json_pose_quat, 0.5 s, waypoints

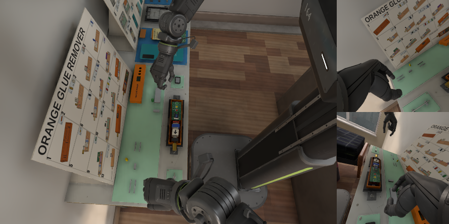R 384 -128 52, -19 14 -97, 51 86 3, 9, tips 14 22 90, 15 52 91, 6 36 62, -8 34 55, -18 32 50. L 383 219 128, 0 -21 -98, -100 0 0, 17, tips 13 -18 105, 13 -60 106, 6 -36 63, -8 -33 56, -18 -33 50. Base. Camera 369 298 687, 1 -45 -89, -100 -6 2
{"right": {"position": [0.384, -0.128, 0.052], "rotation": [0.111, -0.261, -0.958, -0.045], "gripper": 0.009, "thumb": [0.014, 0.022, 0.090], "index": [0.015, 0.052, 0.091], "middle": [0.006, 0.036, 0.062], "ring": [-0.008, 0.034, 0.055], "little": [-0.018, 0.032, 0.050]}, "left": {"position": [0.383, 0.219, 0.128], "rotation": [0.072, 0.702, -0.704, 0.076], "gripper": 0.017, "thumb": [0.013, -0.018, 0.105], "index": [0.013, -0.060, 0.106], "middle": [0.006, -0.036, 0.063], "ring": [-0.008, -0.033, 0.056], "little": [-0.018, -0.033, 0.050]}, "base": [0.000, 0.000, 0.000]}

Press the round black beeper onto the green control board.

{"right": {"position": [0.414, -0.218, 0.037], "rotation": [0.016, -0.491, -0.870, -0.041], "gripper": 0.006, "thumb": [0.014, 0.026, 0.090], "index": [0.015, 0.050, 0.090], "little": [-0.018, 0.033, 0.049]}, "left": {"gripper": 0.018, "thumb": [0.012, -0.018, 0.104], "index": [0.013, -0.060, 0.105], "little": [-0.017, -0.032, 0.049]}}
